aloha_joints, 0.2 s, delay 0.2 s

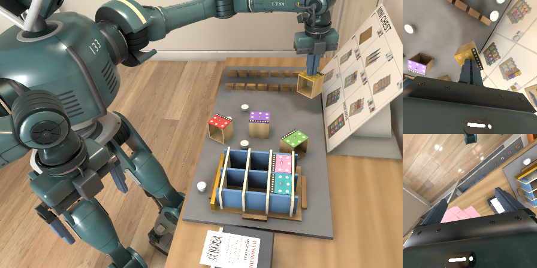R joints 111 52 -89 118 -70 99 -112, 373 -195 257, 0 0 -100, 0 100 0, 110. L joints 80 71 -72 74 -95 97 130, 467 524 156, 1 -1 -100, 79 61 1, 3. Torso joints 362. Base. Camera 749 -303 706, -50 54 -68, 79 60 -11
[1.402, 1.245, -1.250, 1.297, -1.660, 1.698, 2.263, 0.03, 1.932, 0.906, -1.551, 2.056, -1.228, 1.732, -1.961, 1.00, 0.362, 0.000, 0.000, 0.000]

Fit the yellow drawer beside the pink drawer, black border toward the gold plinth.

[1.496, 1.232, -1.259, 1.335, -1.644, 1.786, 2.127, 0.00, 1.929, 0.908, -1.553, 2.058, -1.231, 1.729, -1.961, 1.00, 0.364, 0.000, 0.000, 0.000]
